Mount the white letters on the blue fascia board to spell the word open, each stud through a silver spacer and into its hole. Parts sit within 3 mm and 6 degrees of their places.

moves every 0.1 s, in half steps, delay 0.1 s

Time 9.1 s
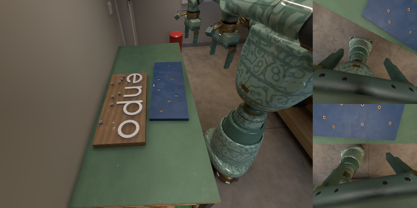C547 R546605475501600500477500597110e583554536 L564592400500600501476499597110e588534332

hold
B501499504
B503497514
R500500500 L500500500 B506494527
B510491540
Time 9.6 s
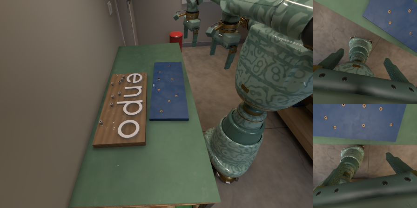C547 R543605471500600500473500596110e576554535 L564592397499600501472499596110e590534330

B513489552
B515487561
B517486568
B518485572
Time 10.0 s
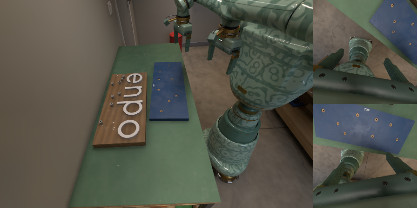C547 R527605455500600500457500590110e549554523 L561592386500600501455499590110e599534324

B518485575
B518485574
B517485570
B516486565
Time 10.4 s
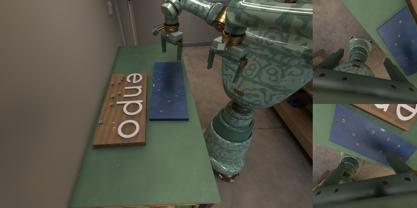C547 R512605431500600501438500578110e519554502 L560592371499600501437499578110e611534319

B514488557
B512491547
B508493534
B505495521
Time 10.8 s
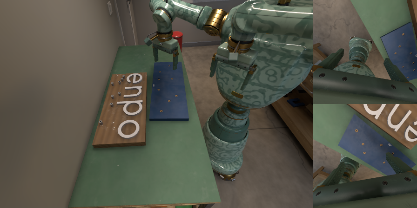C547 R506605413500600501427500568110e502554485 L562592361499600501426499567110e620535317

B502498508
hold
hold
hold
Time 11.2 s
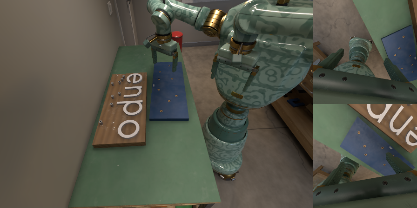C547 R505605412500600501426500567110e500554483 L562592360499600500425499566110e621534317

hold
hold
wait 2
E490500
E465498
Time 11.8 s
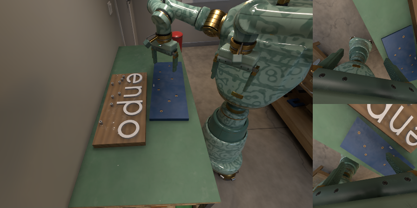C547 R505605412500600501426500567110e500554483 L562592360499600500425499566110e621534317

E431497
E401495
E387495
E391495
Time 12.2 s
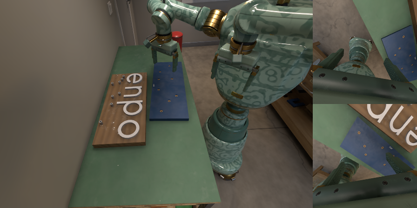C547 R505605412500600501426500567110e500554483 L562592360499600500425499566110e621534317

E415496
E449498
hold
hold
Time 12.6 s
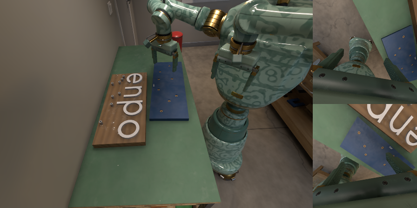C547 R505605412500600501426500567110e500554483 L562592360499600500425499566110e621534317

hold
hold
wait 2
R489504506498502501460
R477512512497502503460
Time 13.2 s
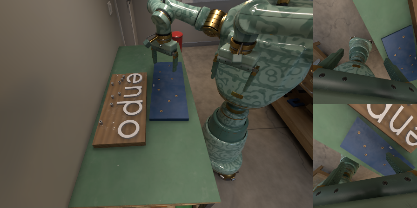C547 R505605412500600500426500567105e500554484 L562592360499600500425499566110e621534317

R455522523495504504460
R433530533494508506464
R420538539494510506500
R417540541494510508500
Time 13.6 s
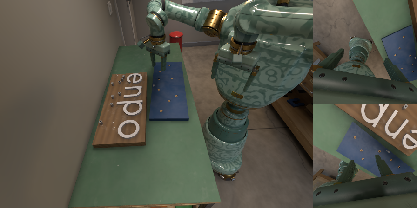C547 R494611418497600497429500571034e503563492 L562592360499600500425499566110e621534317

R415540541492510509500
R415538541492510509500
R415540541493510511500
R414540539493510511500
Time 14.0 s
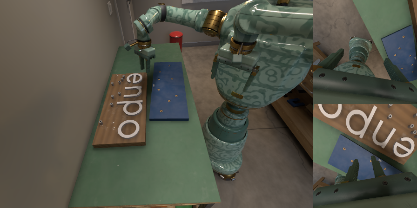C547 R475620427491599492435500576034e506571499 L562592360499600500425499566110e621534317

R412540540492510509500
R413540542493510511500
R411540542491510511500
R411540542491510511500
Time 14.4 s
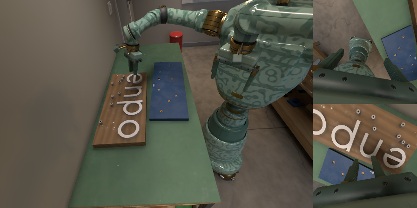C547 R457629436484598488440500580034e508574501 L562592360499600500425499566110e621534317

R411540543493510511500
R412538540493510511500
R412538540494510513500
R412540540494510513500
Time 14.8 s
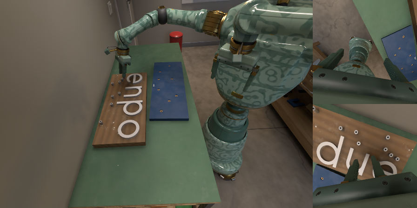C547 R438638446477596485446500584034e506573498 L562592360499600500425499566110e621534317

R414540539493510511500
R419540536495510510500
R437542527497508509500
R458544518496506508500
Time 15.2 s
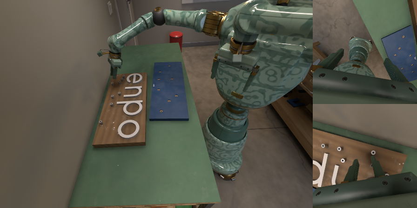C547 R421647454469594483452500588034e500573489 L562592360499600500425499566110e621534317

R477534508
R492522501
R499510498
hold
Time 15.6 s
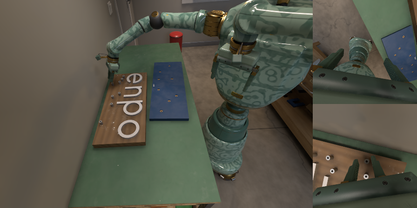C547 R416654456467593483454500589034e499575485 L562592360499600500425499566110e621534317

hold
hold
R500498500
R501508502
R503524503
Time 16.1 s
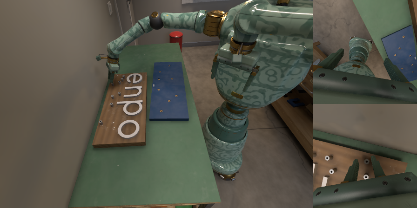C547 R416655456467593483454500589034e498576485 L562592360499600500425499566110e621534317

R503532503
R501530504
R503522501
R502512499
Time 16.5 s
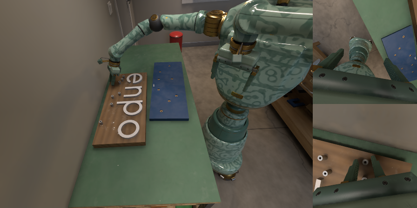C547 R417661457467593483454500589034e498578483 L562592360499600500425499566110e621534317

R500504500
hold
hold
R502500499500500500466
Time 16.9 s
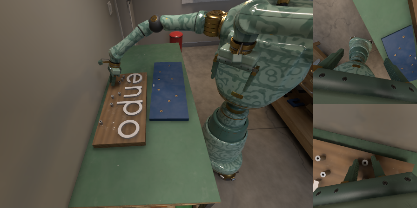C547 R417662457467593483454500589034e498578482 L562592360499600500425499566110e621534317

hold
hold
R501498502
hold
